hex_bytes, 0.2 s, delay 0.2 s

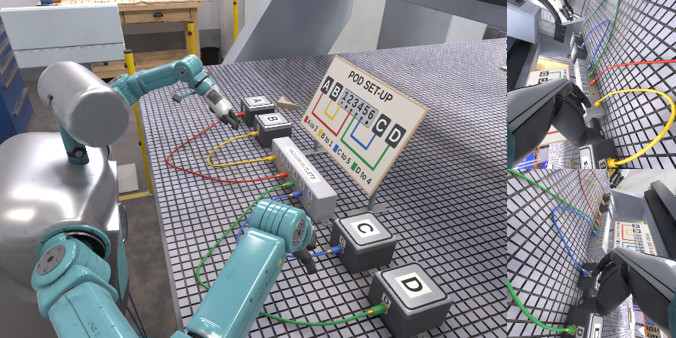R 124 549 504, 48 87 -2, 3 0 100, 14, tips 17 26 106, 17 68 108, 7 44 74. L -64 549 1060, 38 88 30, -62 0 78, 14, tips 17 -27 106, 17 -68 108, 7 -43 74. Base. Camera 677, 1 56 83, 100 -1 0

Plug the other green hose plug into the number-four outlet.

done
